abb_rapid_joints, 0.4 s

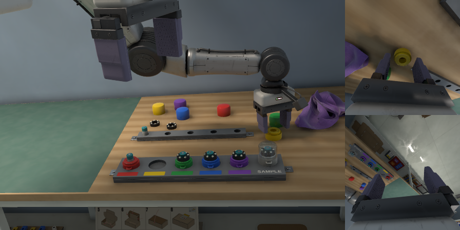R joints 79 11 -82 101 80 -97 89, 446 49 383, 0 0 -100, 0 -100 0, 94. L joints 10 28 18 65 22 -85 -67, 410 572 42, 0 0 -100, -65 -76 0, 54. Torso joints 550. Base. Camera 752 -289 500, -57 71 -41, 80 58 -11
T_ROB_R: MoveAbsJ [78.9,10.7,-82.5,100.6,80.2,-97.3,88.6], vmax, fine, tool0;
T_ROB_R: g_MoveTo 94.0;
T_ROB_L: MoveAbsJ [10.2,27.6,18.4,65.1,22.1,-85.1,-67.1], vmax, fine, tool0;
T_ROB_L: g_MoveTo 54.2;
Set_torso [549.9];
Set_base [0.0,0.0,0.0];

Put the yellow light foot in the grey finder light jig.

T_ROB_L: MoveAbsJ [10.8,27.5,17.7,62.0,22.2,-82.5,-68.7], vmax, fine, tool0;
Set_base [0.0,-0.1,0.0];
